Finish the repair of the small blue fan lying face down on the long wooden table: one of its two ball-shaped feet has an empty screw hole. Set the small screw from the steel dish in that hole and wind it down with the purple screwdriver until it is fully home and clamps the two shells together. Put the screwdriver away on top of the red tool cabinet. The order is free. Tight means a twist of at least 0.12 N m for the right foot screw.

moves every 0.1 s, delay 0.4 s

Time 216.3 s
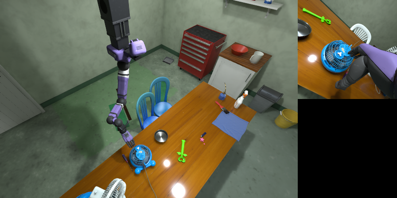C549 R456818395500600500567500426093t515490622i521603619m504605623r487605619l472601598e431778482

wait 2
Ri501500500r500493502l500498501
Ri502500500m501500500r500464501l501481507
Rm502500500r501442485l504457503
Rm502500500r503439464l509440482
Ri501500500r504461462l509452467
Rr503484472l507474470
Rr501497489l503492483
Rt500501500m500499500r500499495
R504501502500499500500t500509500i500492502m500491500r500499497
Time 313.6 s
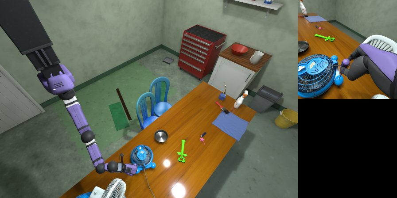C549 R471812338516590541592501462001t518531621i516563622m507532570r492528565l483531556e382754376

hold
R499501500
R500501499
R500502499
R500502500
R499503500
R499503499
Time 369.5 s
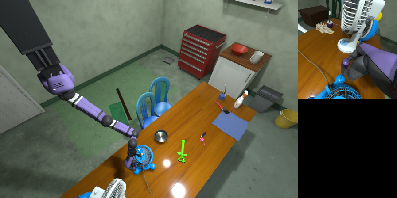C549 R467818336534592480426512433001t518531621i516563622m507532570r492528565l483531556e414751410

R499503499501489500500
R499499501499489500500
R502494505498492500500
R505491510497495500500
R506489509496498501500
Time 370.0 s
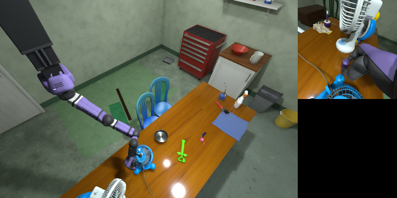C549 R467818336533592480427512433001t518531621i516563622m507532570r492528565l483531556e414750410

R504488507497498501500
R502488503499494500500
R500492499499484499500
R499496498499475499500
R498498498498469499500
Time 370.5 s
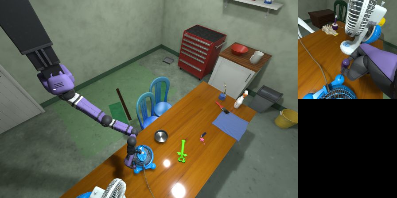C549 R468814339534592481436509424001t517531621i516563622m507532570r492528565l483531556e411756413

R500498498498469499500
R499499499499474499500t504537479
R501499499499478498500
R501499499500480498500
R500500499500480499500
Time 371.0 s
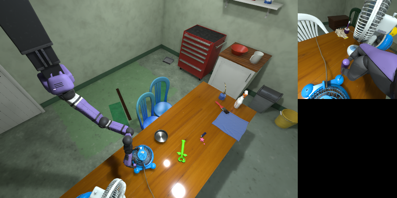C549 R469811339539591492464507407001t517531621i516563622m507532570r492528565l483531556e399768415

R501500498500481499500
R501500499500481498500
R501500499500481498500
R500500499500481499500
R501500500501481499500
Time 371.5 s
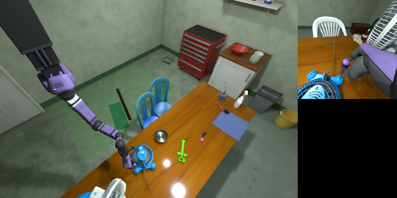C549 R469810339540591507505506400001t517531621i516563622m507532570r492528565l483531556e384778414

R501500500501481499500
R501501499501481499500
R502500499501481498500
R502500498501479498500
R502501499501474499500
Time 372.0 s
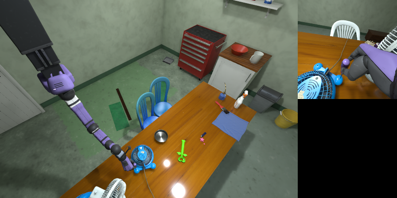C549 R470810339536591520538505408001t517531621i516563622m507532570r492528565l483531556e376779407

R503500499501471499500
R503499499501470499500
R502500500501476499500
R501500499501487499500
R500502501
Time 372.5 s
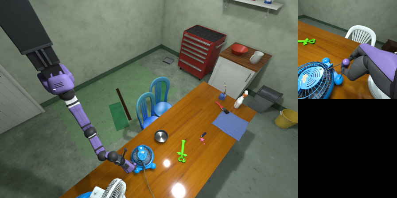C549 R470811339527591532570504429001t517531621i516563622m507532570r492528565l483531556e377771393

R500502500
R500502500
hold
hold
hold
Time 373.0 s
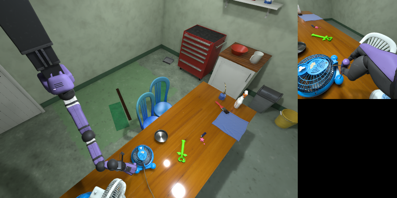C549 R470811339517590540590503456001t517531621i516563622m507532570r492528565l483531556e381759379

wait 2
R501499502
R502498503
hold
R500501501
R500502500
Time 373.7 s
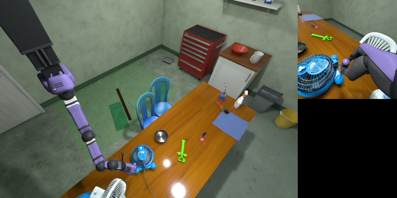C549 R470812339517590540590503456001t517531621i516563622m507532570r492528565l483531556e381759379

R500501500
hold
hold
hold
R500501500
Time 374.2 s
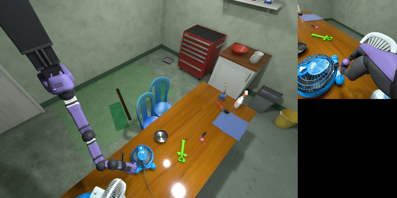C549 R471812340517590540590503456001t517531621i516563622m507532570r492528565l483531556e381759380

R500502500
R500503500
R500503500
R500503500
R500503500
R500503499
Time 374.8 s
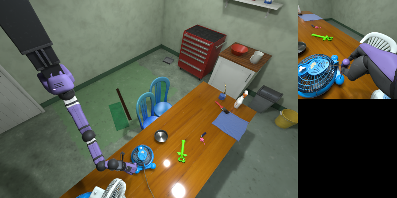C549 R471813340517590540590503456001t517531621i516563622m507532570r492528565l483531556e381759380

R500503499
R499503497501500500500
R497505496502500499500
R497507494502500499500
R496509495502500499500
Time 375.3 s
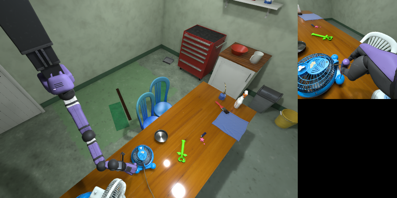C549 R471814340517590540590503456001t517531621i516563622m507532570r492528565l483531556e381759380

R497508495502500499500
R496509496502500500500
R496509499
R495511503
R495511506
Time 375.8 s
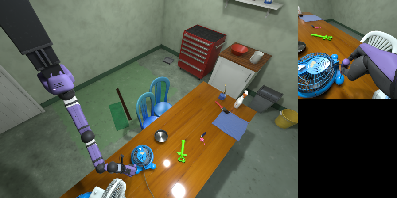C549 R470817337518588543590503456001t517531621i516563622m507532570r492528565l483531556e381756377

hold
hold
R495510505501509502500
R494511505502518502500
R493511507502523503500
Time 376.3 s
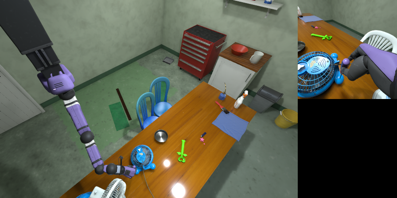C549 R469819336519588544590503456001t518531621i516563622m507532570r492528565l483531556e381755375

R494511506502526503500
R495511507503527503500
R495511507503527503500
R496510507502527504500
R496510508502528504500
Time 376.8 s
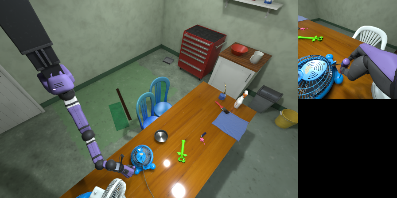C549 R468819335528588539576505435001t518531621i516563622m507532570r492528565l483531556e377766385

R496510508502527504500
R497510507502525504500
R497510507502524503500
R498510507501524503500
R497510507501524504500
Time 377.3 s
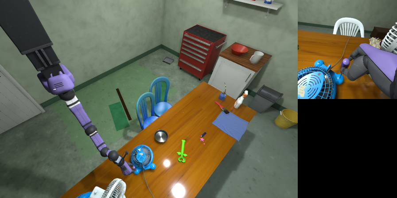C549 R467819335541588525536510407001t518531621i516563622m507532570r492528565l483531556e373778403

R498510507502526505500
R498510507502527505500
R499510508502527505500
R499510507502528505500
R499510507502528505500
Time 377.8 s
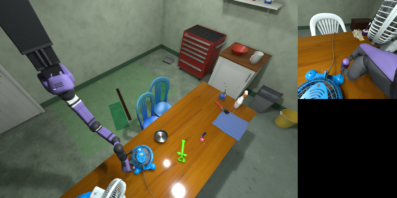C549 R467819336546589508494512401001t518531621i516563622m507532570r492528565l483531556e380779413

R499510507502527504500
R498510506502524504500
R499510506503522504500
R498510506503518504500
R497510506502510503500
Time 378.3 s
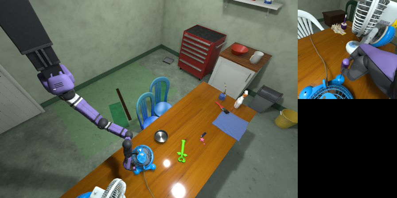C549 R467819336540591489447513416001t518531621i516563622m507532570r492528565l483531556e400767413

hold
R496510505501501501500
hold
hold
R498506501501494500500
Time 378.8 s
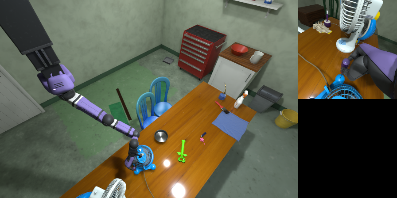C549 R467819336532592479425512435001t518532621i516563622m507532570r492528565l483531556e416749410

R499501499501489500500
R499497501500489500500
R503493504498492500500
R505491509497495500500
R505489510496498501500
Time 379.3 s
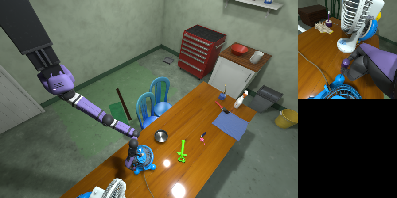C549 R467818336533592481428512431001t518531621i516563622m507532570r492528565l483531556e415750410

R504487507497498501500
R502487502499494500500
R501491499499484499500
R500497499499474499500
R499499499498469499500
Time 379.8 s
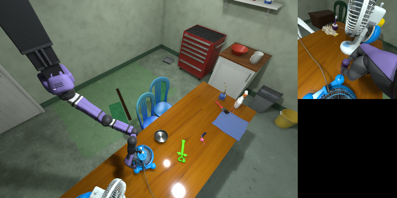C549 R469814339534592481436508424001t518531621i516563622m507532570r492528565l483531556e411756413

R501497498498470498500
R501498499499474498500
R501499499499478499500
R500500499499480499500
R500500499500480498500
